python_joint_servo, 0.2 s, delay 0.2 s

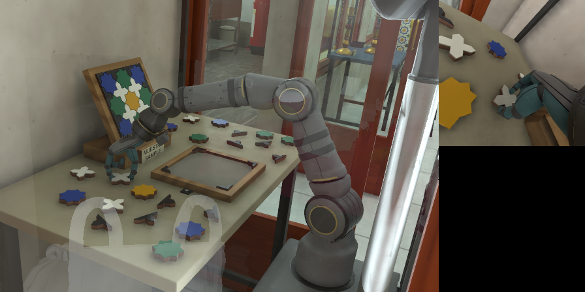R joints 12 22 18 87 19 41 -42, 571 90 17, 0 1 -100, 82 57 0, 22, tips 13 15 105, 13 62 105, 5 37 62. Torso joints 338. Base. Camera -79 933 533, 39 -84 -37, -89 -45 8
arm.servo_j([0.211, 0.383, 0.320, 1.526, 0.323, 0.711, -0.738])
arm.gripper.move(0.022)
arm.move_thumb(0.013, 0.015, 0.105)
arm.move_index(0.013, 0.062, 0.105)
arm.move_middle(0.005, 0.037, 0.062)
torso.move(0.338)
base.move(0.000, 0.000, 0.000)

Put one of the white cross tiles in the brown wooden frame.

arm.servo_j([0.212, 0.384, 0.321, 1.533, 0.325, 0.704, -0.741])
arm.gripper.move(0.014)
arm.move_thumb(0.013, 0.018, 0.105)
arm.move_index(0.013, 0.058, 0.105)
